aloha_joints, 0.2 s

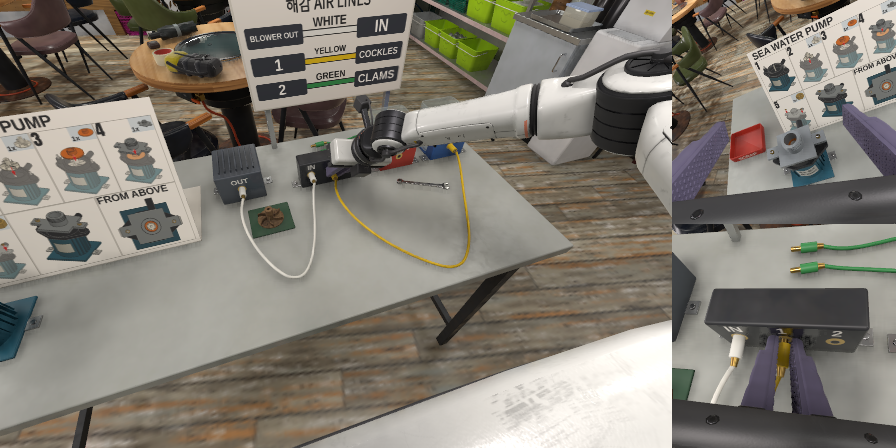R joints 92 35 -118 80 -116 30 71, 682 -180 52, 61 21 -76, 2 -97 -26, 14. L joints -27 59 83 139 -100 91 3, 360 470 367, 85 11 -51, -4 -96 -27, 128. Torso joints 376. Base. Head -17 50. Camera 142 -22 520, 61 -18 -77, -29 -96 0
[-0.468, 1.026, 1.450, 2.431, -1.745, 1.591, 0.058, 1.00, 1.606, 0.609, -2.067, 1.397, -2.016, 0.516, 1.237, 0.11, 0.376, 0.000, 0.000, 0.000, -0.292, 0.880]

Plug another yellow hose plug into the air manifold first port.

[-0.470, 1.026, 1.446, 2.429, -1.748, 1.588, 0.057, 1.00, 1.602, 0.600, -2.066, 1.380, -2.011, 0.511, 1.232, 0.22, 0.375, 0.000, 0.000, 0.000, -0.291, 0.880]
